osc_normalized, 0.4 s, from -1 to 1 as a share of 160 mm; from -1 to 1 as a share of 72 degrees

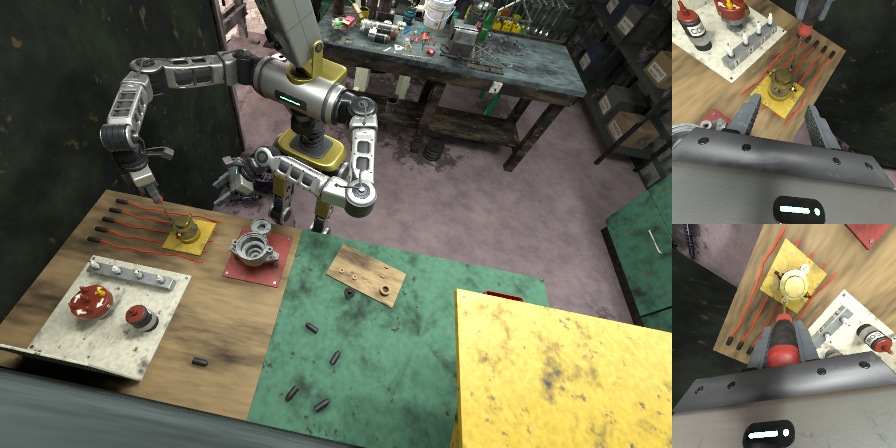R 547 -199 238, 0 -1 -100, 43 90 0, 29. L 439 -58 216, 53 -58 -62, -73 -68 0, 62. Base. Camera 835 490 996, -52 -19 -83, -47 88 9

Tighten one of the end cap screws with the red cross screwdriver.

[0.004, 0.003, -0.040, 0.000, 0.000, 0.164, 1.00, 0.000, 0.000, 0.000, 0.000, 0.000, 0.000, -0.13, 0.000, 0.000, 0.000]
